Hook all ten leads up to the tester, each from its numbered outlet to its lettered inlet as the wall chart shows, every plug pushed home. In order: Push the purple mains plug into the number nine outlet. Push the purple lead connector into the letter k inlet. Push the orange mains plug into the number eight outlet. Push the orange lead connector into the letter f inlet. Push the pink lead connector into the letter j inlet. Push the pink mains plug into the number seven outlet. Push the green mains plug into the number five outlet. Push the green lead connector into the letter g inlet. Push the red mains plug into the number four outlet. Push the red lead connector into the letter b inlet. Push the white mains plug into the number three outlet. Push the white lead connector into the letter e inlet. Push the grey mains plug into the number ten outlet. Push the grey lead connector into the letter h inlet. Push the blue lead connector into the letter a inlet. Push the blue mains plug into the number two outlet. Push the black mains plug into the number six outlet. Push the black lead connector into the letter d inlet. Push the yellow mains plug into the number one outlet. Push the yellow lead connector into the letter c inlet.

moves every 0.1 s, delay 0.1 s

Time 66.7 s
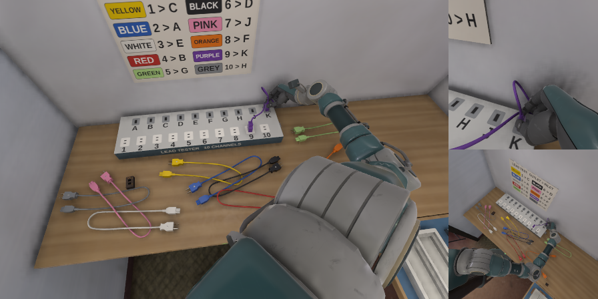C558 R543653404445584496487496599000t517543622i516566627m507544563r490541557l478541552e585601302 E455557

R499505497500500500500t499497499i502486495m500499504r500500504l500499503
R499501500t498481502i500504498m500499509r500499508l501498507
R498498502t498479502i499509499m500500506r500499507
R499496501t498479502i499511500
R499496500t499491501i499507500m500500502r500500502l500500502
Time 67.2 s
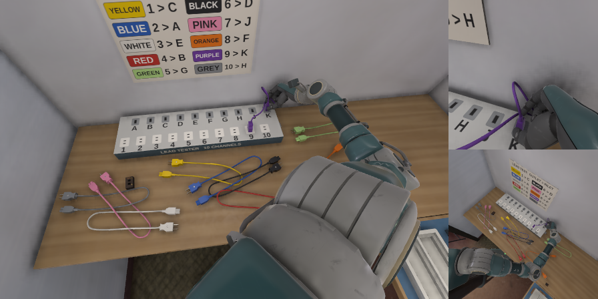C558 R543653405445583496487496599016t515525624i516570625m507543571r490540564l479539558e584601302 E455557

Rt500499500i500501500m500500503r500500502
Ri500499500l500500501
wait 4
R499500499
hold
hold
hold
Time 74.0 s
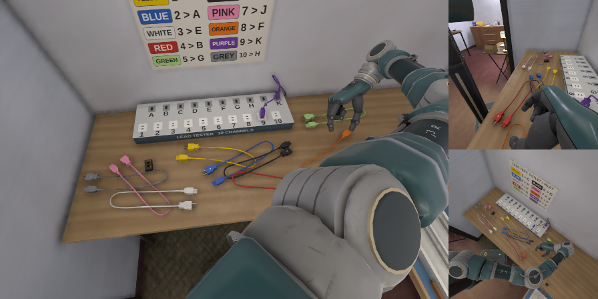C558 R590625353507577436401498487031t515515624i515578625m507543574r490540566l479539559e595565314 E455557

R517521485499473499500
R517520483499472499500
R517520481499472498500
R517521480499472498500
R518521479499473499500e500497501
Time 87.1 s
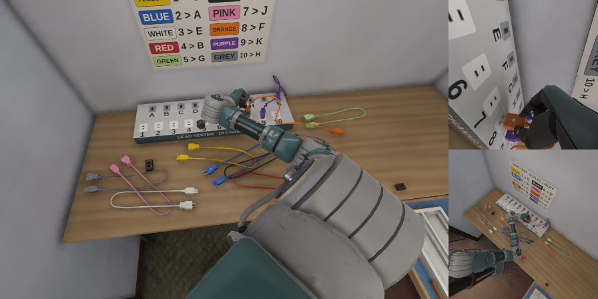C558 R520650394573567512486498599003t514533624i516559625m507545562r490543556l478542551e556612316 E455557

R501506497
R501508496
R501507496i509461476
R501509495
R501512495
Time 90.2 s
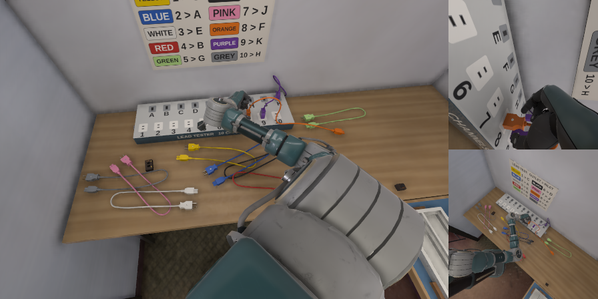C558 R519651393569570515485494599024t515520624i515574626m506543573r490540562l478539556e558613314 E455557

R489467482498499515500r500500502l500500502
R497466476498499519500r500500502e521495492
R503465472498499519500r500500502l500500502
R509464467498500515500
R514464463498501510500r500500501
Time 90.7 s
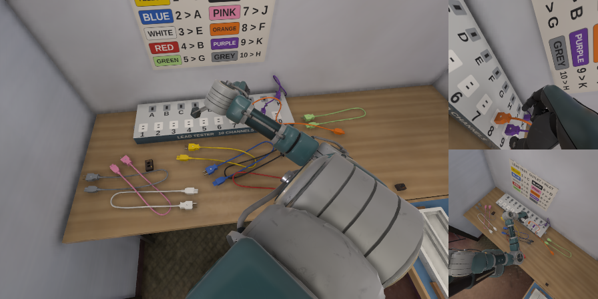C558 R514634384549586514485493599032t515514624i515580626m506544574r490540565l478539559e564611311 E455557

R520462462498503505500
R525462465499504500500
R530467472499505497500
R535475480499505496500
R541489488499506495500
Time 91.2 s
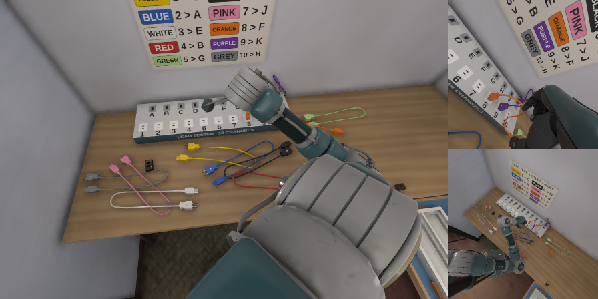C558 R525616367542590510490493599032t515514624i515580626m506544574r490540566l478539559e574609305 E455557

R545504492499507494500
R548517491499508494500e523498462
R550525488499508494500e523499454
R552529485499508494500e520499450
R554530486499508494500e516497451
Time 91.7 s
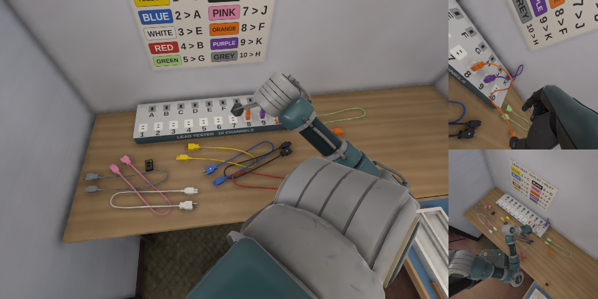C558 R549619362550587503502496600032t515514624i515580626m506544574r490540566l478539559e585607289 E455557

R555530490498509493500e512495458
R554530496498509493500e509494469
R551530506498508494500
R547530516498508494500
R542529529498508495500
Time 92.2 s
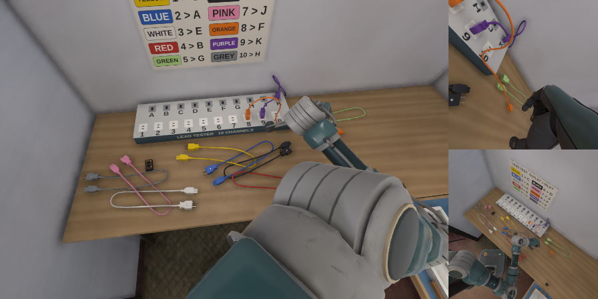C558 R578634359559581492516498599032t515514624i515580626m506544574r490540566l478539559e591606271 E455557

R538528539499507495500e496500531
R535527546499506495500e494498540
R535526548499506495500e491497545
R539524546498507495500
R540521539498507496500
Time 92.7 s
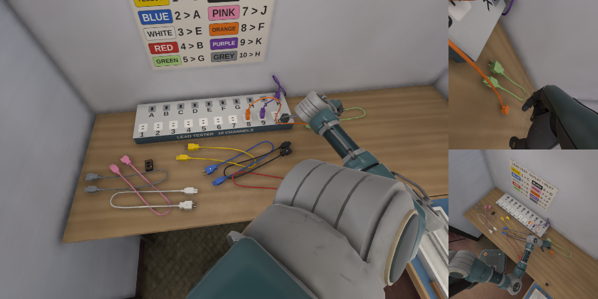C558 R599649378564574481529500596032t515514624i515580626m506544574r490540566l478539559e588605286 E455557

R527512524499505497500
hold
hold
R498497499501499500500
R499501499501498501500t500503500i500497500
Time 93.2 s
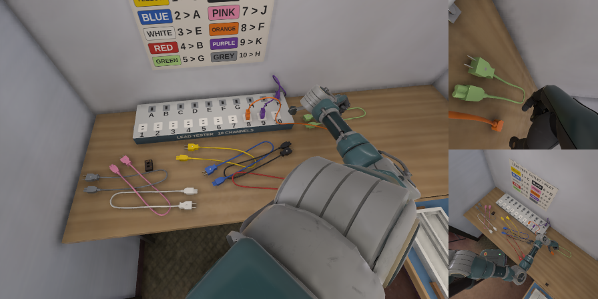C558 R610655388566571474536500593032t515514624i515580626m506544574r490540566l478539559e584604297 E455557

R501510496502490505500t500508500i500491500
R503519491502482509500t501504500i501496499
R506522487503480510500t501518497i502483496m500500498r500500498l501500498
R507520489503482510500t500502500i500495500m500500501r500500501l501500500
R507517493502488507500t500502501m500500501r500500501
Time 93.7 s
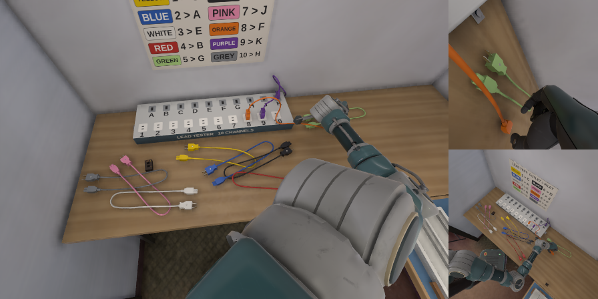C558 R611662386562578489516501599021t515522624i516571625m506544573r490540566l479539559e589604287 E455557

R507514497502493503500t500503500i500497500m500500501r500500501
R504509499t502522494i503479493m500500497r500500497l500500498
Rt500503499i500497499m500500501r500500499l499500500
Rt500495501i499507502m500500501r500500501l500500501
Rt499493502i498509502r500500502
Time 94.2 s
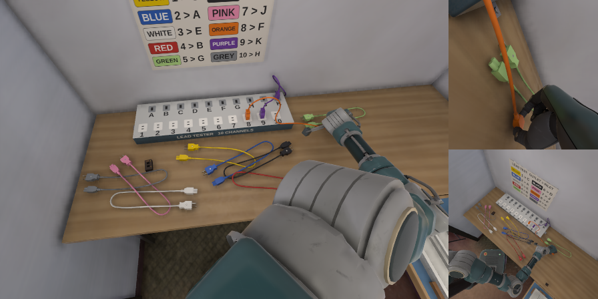C558 R614668385557582498504499600007t516530623i516562624m506544572r490540564l479539558e591603282 E455557

R499499499
Rt500498500i500501500
R499499499499501501500t500507500i500494500
R500500500499501502500
R500500500499501502500t500506500i500494500
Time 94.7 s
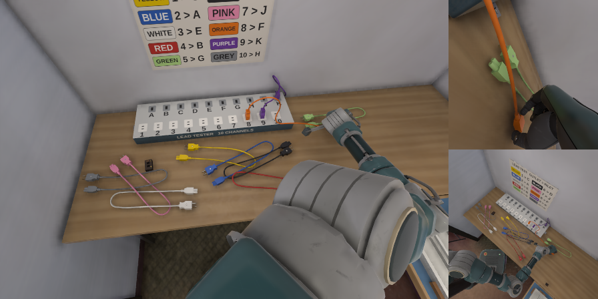C558 R614668385557582498505500600016t515525625i515569626m506544574r490540566l479539560e591603282 E455557

Rt500505500i501494500
Rt500501500i500496500
Rt501511497i502489497m500500499r500500499l500500499
Rt502521492i503480492m500500497r500500497l500500497
Rt503529488i505473488l501500497
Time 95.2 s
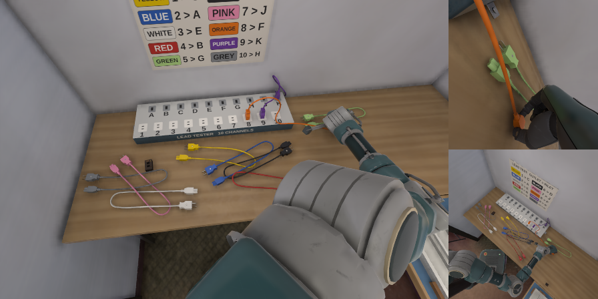C558 R614668385555583496506501600008t515530625i515563626m506544574r490540566l479539560e591603283 E455557

Rm500500497r500500497
Rt503529488i505473488m500500497r500500497l501501497
R498491500500500501500t504532486i506469485m500500497r500500497
R497475500500499502500t504533485i506468484m500500497r500500497e511486499
R493460499501497505500m500500497r500500497l500500498e517478495
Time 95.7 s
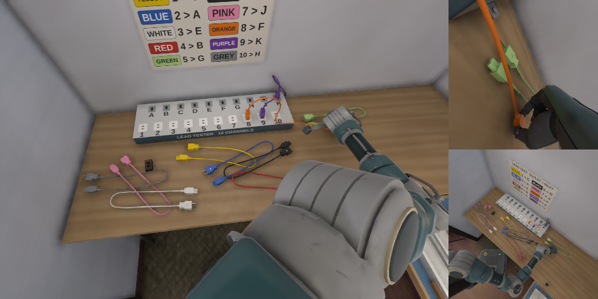C558 R614667385555583496506501600005t515532624i516562625m506544569r490540561l479540555e592602283 E455557

R487451499501494509500m500500497l500500498
R481446499500491513500m500500497r500501497l500500498e517475492
R477443501499489516500e508489494
R475442501499488518500m500500497l500501498e501499498
R474441501498488518500e501497505
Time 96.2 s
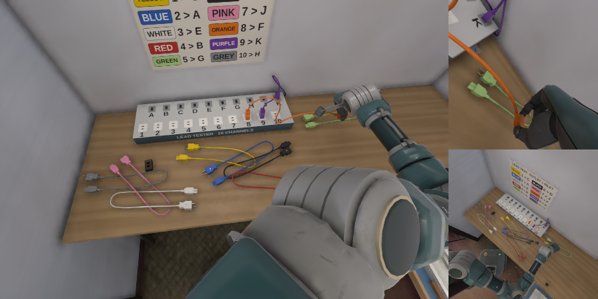C558 R606643386539592502494501600005t515533624i516562625m506544565r491541558l479540552e600592279 E455557

R474442500497488518500m500501498r499501499e498499513
R473444500496488519500e498497520
R470449500496489520500
R466455499495490520500r500502499l500501500
R461465497494492521500
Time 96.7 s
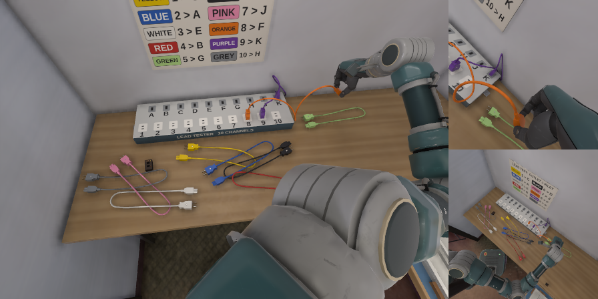C558 R591615386506600502473500596006t515533624i516562625m507545563r490542557l478541551e599590284 E455557

R454475495493495522500
R448485494492497524500
R444492493491498525500
R442497492491499525500
R441500492491500524500e488516504
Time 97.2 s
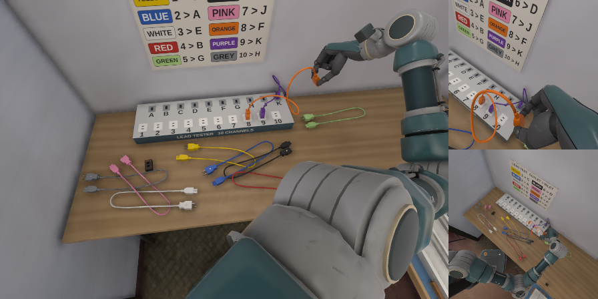C558 R566602383467594488464500593006t515533624i516562625m507545563r490543556l478542551e596592292 E455557

R440501494492502522500e488517502
R440501495493503520500e486518502
R440502498495505516500e486518502
R441503503497507511500
R445507509498509507500
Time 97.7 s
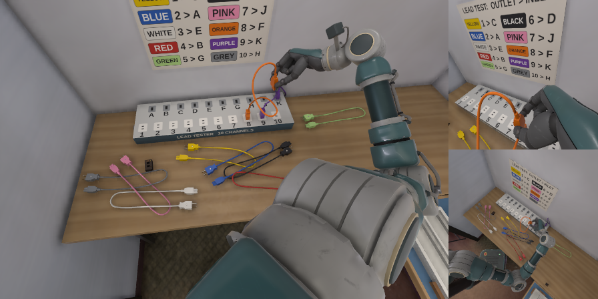C558 R534602379436573478468500595006t515533624i516562625m507545563r490543556l478542551e590601293 E455557

R449513515499510504500
R455521522500509502500
R462528529500508501500
R470535533500507500500
R476539535501506500500
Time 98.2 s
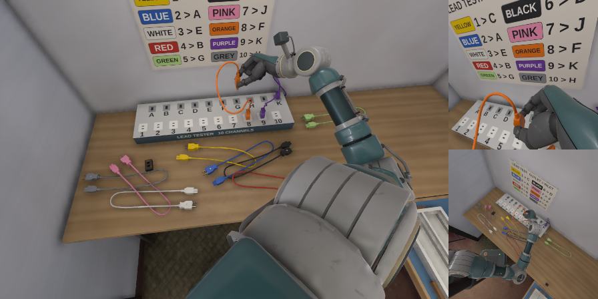C558 R508611388428568487483501598006t515533624i516562625m507545563r490543556l478542551e583604300 E455557

R482541534501504499500
R488541533501503499500
R493540532
R496538529
R498534524
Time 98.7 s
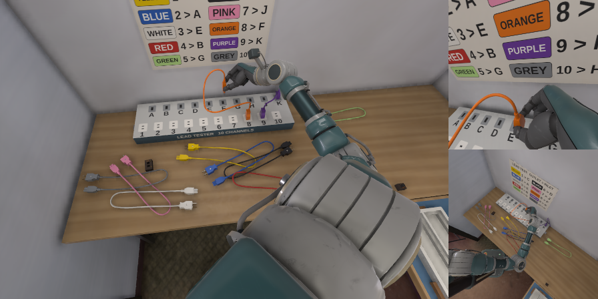C558 R499631405427568491488501599006t515533624i516562625m507545563r490543556l478542551e570608310 E455557

R499531517t506533485
R499528511
R500525508
R500518505
hold
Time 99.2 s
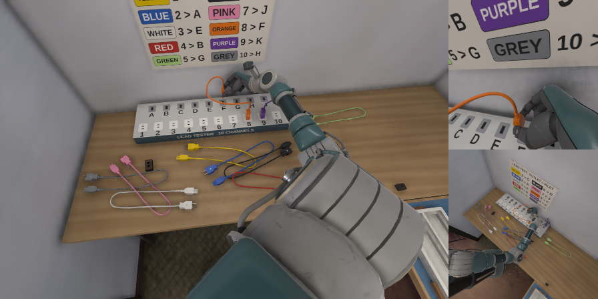C558 R498647415427568491488500599006t516533624i516562625m507545563r490543556l478542551e560611315 E455557

R500501498
R501499498500501500500
hold
hold
R500502497502499500500
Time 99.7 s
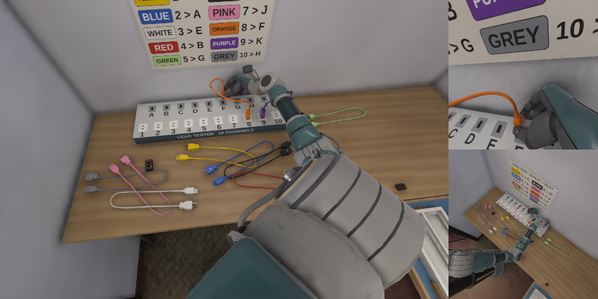C558 R498650415427568492489500599006t516533624i516562625m507545563r490543556l478542551e558611315 E455557

R501505496503499501500
R501507496503499502500
R501507497503499502500
R500504498
R500503498501499500500
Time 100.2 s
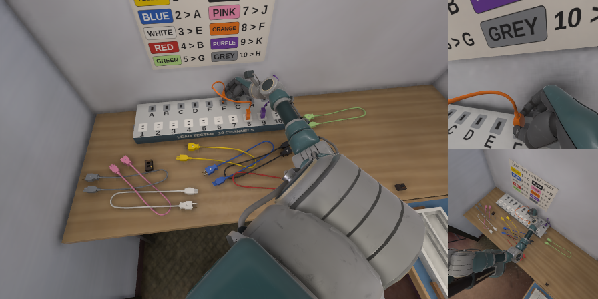C558 R498653414426567493487496599006t516533624i516562625m507545563r490543556l478542551e557613314 E455557

R500502498
R500503498
R500505498
R500507498t504533485
R500506498
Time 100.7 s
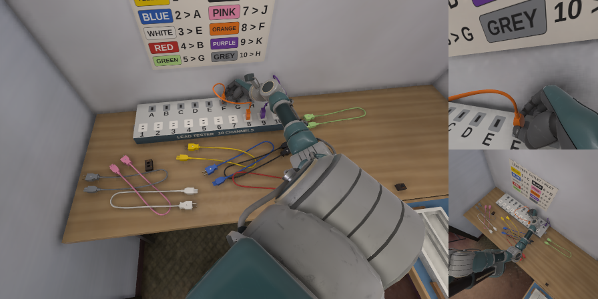C558 R498655414426567493486495599006t517533624i516562625m507545563r490543556l478542551e556614314 E455557

R499505498500500500500
hold
Rt502532485
hold
Rt502536483i507464481
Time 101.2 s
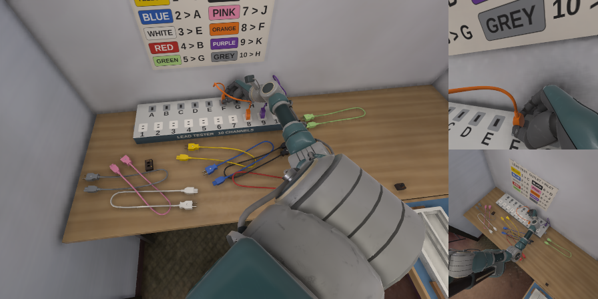C558 R498655415425566493486495599006t518533624i516562625m507545563r490543556l478542551e554614315 E455557

R499506498t502538481i507462479
R499508498t502539480i507461478
R499510497i508461478
R499511497
R499511496
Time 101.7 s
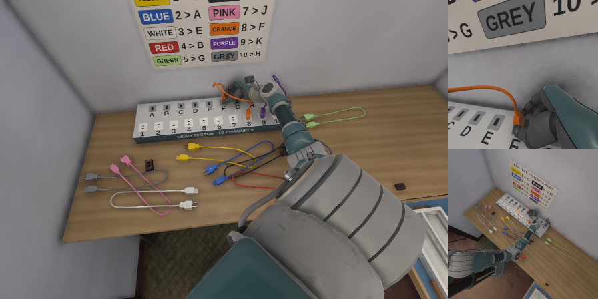C558 R498656415425566493486495599005t518533624i516562625m507545563r490543556l478542551e554614315 E455557

R499510494
R499510493
R499510492
R499509492
Rt502536481
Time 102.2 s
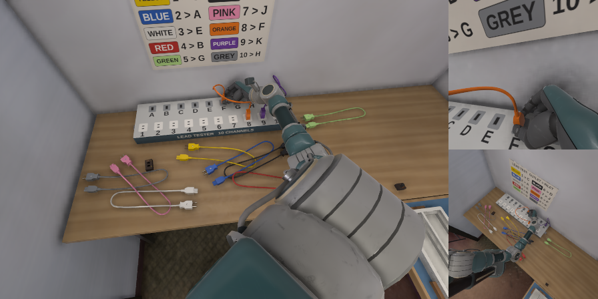C558 R498657414425566494487494599005t518534624i516563626m507545563r490543556l478542551e554615314 E455557

hold
hold
R500503496499500499500t500519493i503477492
R500497498500500500500t500499500i500499500
R500497499i500501500
R500497498500500499500t501499500i501502500
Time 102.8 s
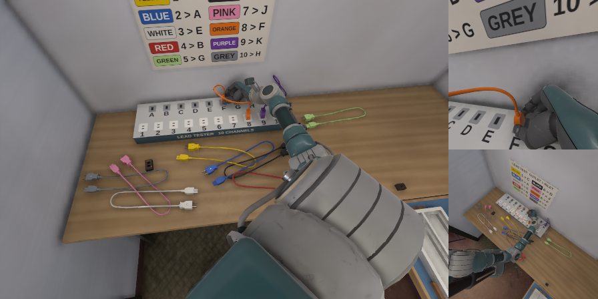C558 R498656414425566495487493599006t516534624i515564626m507545563r490543556l478542551e555615313 E455557

R499494498499500494500t500499500i500502500
R498491498499500489500t500498500i500502500
R497489499499500487500t500497499i500503499
R497490498499500486500i500501500
R497490498498500486500t500497500i500499500m500499504r500498503l501498502
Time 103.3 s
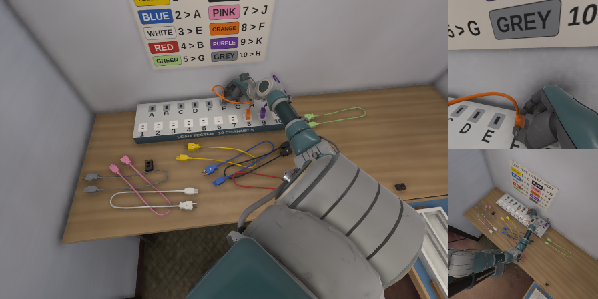C558 R498654414434575494486496599011t517531624i516568626m507545563r490543556l478542551e559612314 E455557

R497491499498500487500t499497501m500499506r500499503l500499503
R498494499499500491500r500498507l501498506
Rm500500504r500500504l500500504
R500499498t499500500i499499499r500499502l500499502
Rt499500500m500500502r500500502l500500502
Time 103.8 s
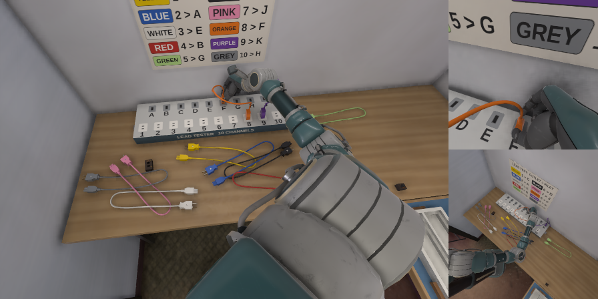C558 R497651414449585492486500599013t516527624i516568626m507544568r490541562l479540556e561608318 E455557

Rt499502500i499496500m500500505r500499504l501499503
R499497498t499504500i500496500
Rt500504500i501495500
R500497499t500504500i501494500
Rt500504500
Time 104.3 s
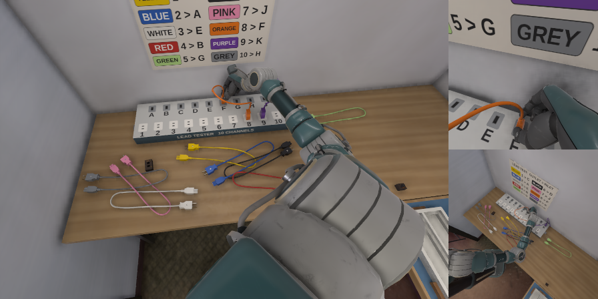C558 R497651413448585492486500599007t515531624i516563625m507544574r490540566l479539559e561608318 E455557

R500502498i500495500
R500505496t500504500i500499499
R500508495t500504500
R500510495t500507498i501490497
R500511495t502521492i504474490m500500497r500500497l500500498
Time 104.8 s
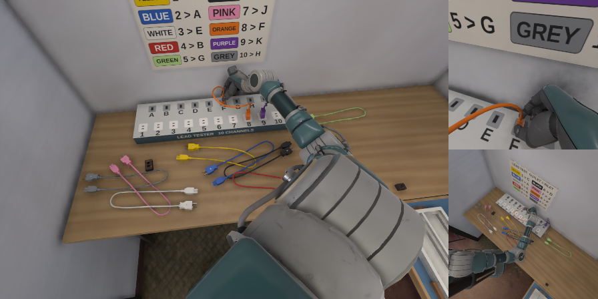C558 R497652414448585493486500599003t515535625i516562625m507544574r490540566l479539559e561608318 E455557

R500513494t504534482i508461479
R500516493t504537479i508459476m500500497r500500497l501500497
R499518492m500500497r500500497l501501497
R499519491t504536480i507460476m500500497r500500497
R500518490m500500497r500500497l500500498
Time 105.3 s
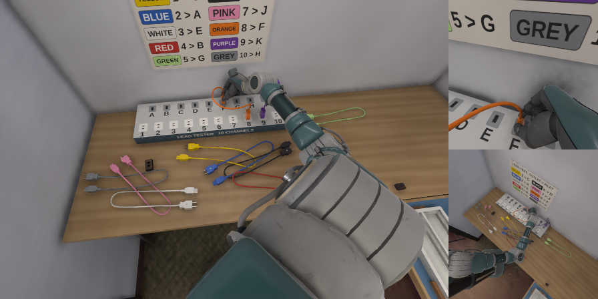C558 R497652414447585495487498599000t517537623i517560626m507544570r490540562l479540556e561609318 E455557

R500518488m500500497r500500497l500500498
R500516488
R500515488t503531482m500500497r500501497l500501498
hold
Rt503529483i508454475m500500497l500501498
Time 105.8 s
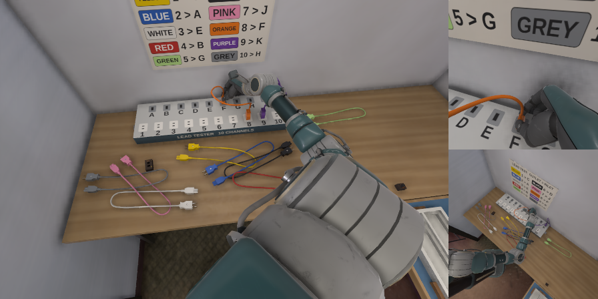C558 R498653413447585496487497599000t517542621i516566626m507544566r490541558l479540553e562609316 E455557

hold
Rm500501498r499501499l500501499
R500514490t502522488i505463484
R500509493498500499500t500508497i501486497m500500501r500501500
R500504497499500500500t500499500i500501500r501499501l500499501
R499500500500500500500t500499500
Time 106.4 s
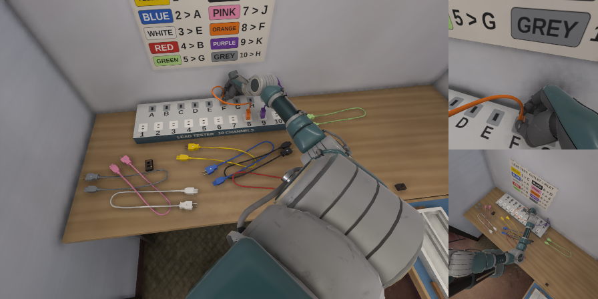C558 R498653413447584496488496599000t517542622i516566627m507545564r490542556l478542551e562610315 E455557

R499497503t500499500i500502500
R500496503t500499500i500502500
Rt500492500i500504499m500499501r500500501l501500501
R500498499t499484501i500507499m500499505r499500504l501498502
Rt498481501i499504499m500499507r499499504l501499505
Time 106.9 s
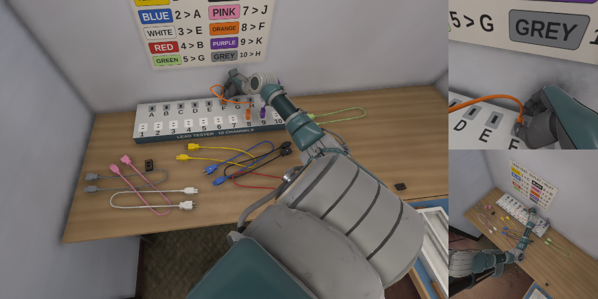C558 R498652414447585496487497599006t517535622i516570626m507544565r491541558l479540552e561609316 E455557

Rt498488502i499501500r499500506
Rt499496501i499499500m500500505l500500503
R501497498t500497501i500502500r500501503l500500502
R506487497t500496500i500504500r500500502l500500502
R512475495
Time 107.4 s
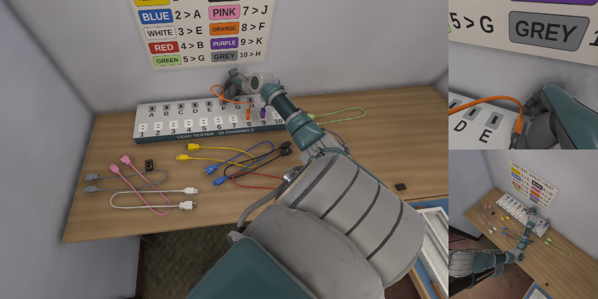C558 R498651414447585496487497599024t515520624i515574626m507543573r490541565l479539558e562609316 E455557

R516465488t500498500m499501501
R515462480l500500501
R513461470
R510462462
R508464455
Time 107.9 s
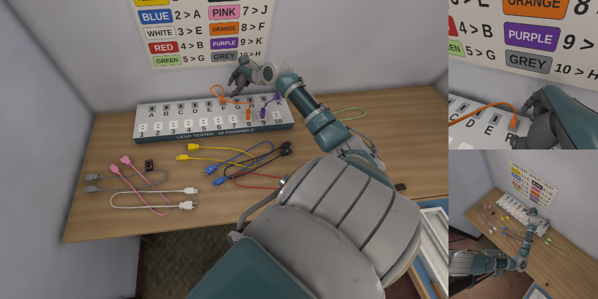C558 R505634405447585497488496599028t515517624i515577626m506544574r490540566l478539560e573604312 E455557

R507469455499499500500
R504481470
R501493488
hold
hold
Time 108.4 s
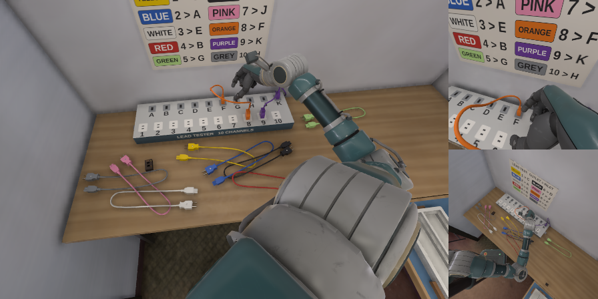C558 R508623391447585496487497599028t515517624i515577626m506544574r490540566l478539560e583603302 E455557

hold
hold
R500479491t500497500i500502500e506492501
R501459484
R502447480
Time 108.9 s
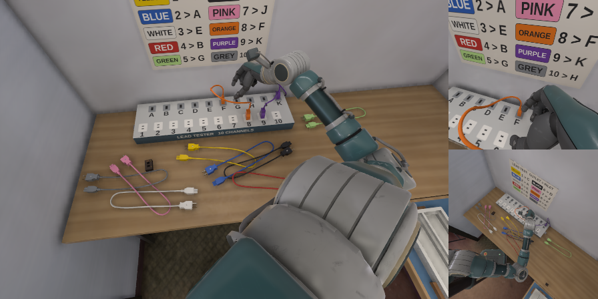C558 R508618389447584495487497599030t515516624i515578626m506544574r490540566l478539560e584602302 E455557

R502448480t500499500
R501448481
R501452483
R501469489
R500488495
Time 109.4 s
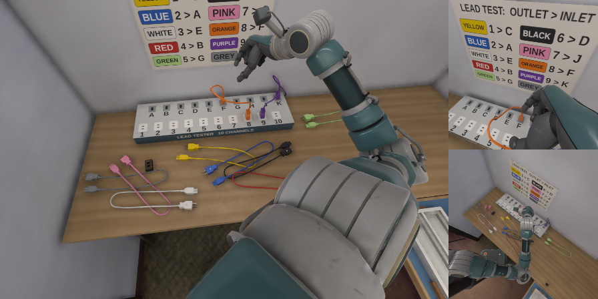C558 R509593381447584496488497599032t515514624i515579626m506544574r490540566l478539560e587596305 E455557

hold
R499500499
hold
hold
B499504500
B496515500
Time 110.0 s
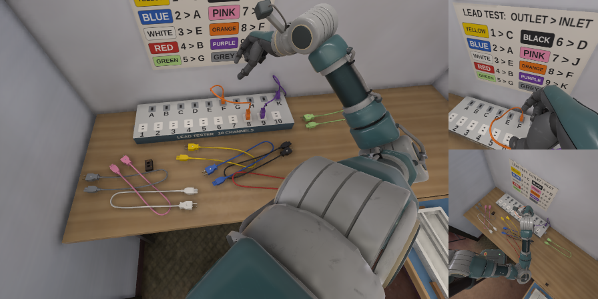C558 R509592380447584495487497599032t515514624i515579626m506544574r490540566l478539560e587595306 E455557

B493530500
R498497495501500499500 B489545500
B487554499
B486556499
B487551499
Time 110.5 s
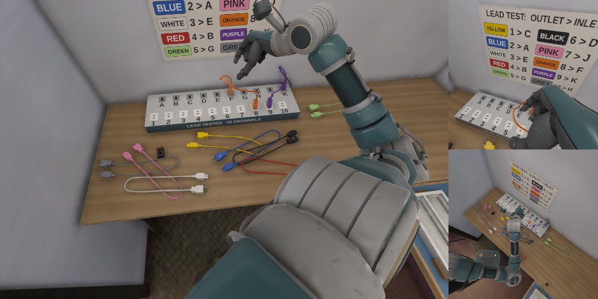C558 R509591380447585496487497599032t515514624i515579626m506544574r490540566l478539560e589594309 E455557

B490540500
B494526500
hold
hold
hold
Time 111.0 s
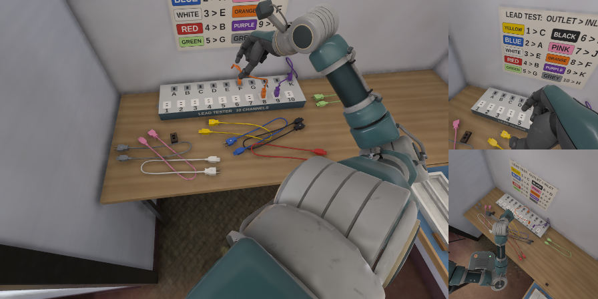C558 R510591382447585496487497599032t515514624i515579626m506544574r490540566l478539560e588595307 E455557

hold
hold
hold
hold
hold
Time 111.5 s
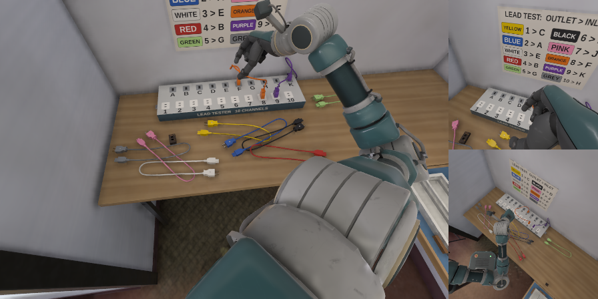C558 R509591380447585496487497599032t515514624i515579626m506544574r490540566l478539560e587595306 E455557

hold
hold
R496502498500501500500
R478514493500507502500
R459528488499513503500
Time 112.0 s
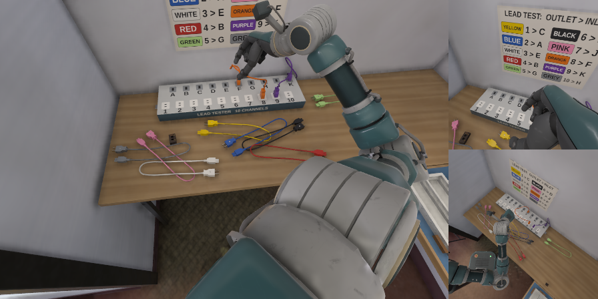C558 R508592380447585497489497599032t515514624i515579626m506544574r490540566l478539560e587595306 E455557

R448536485499515504500
R447538486500516504500
R448539486500516505500e466531506
R449539486500517505500e455540501
R449539486500516505500
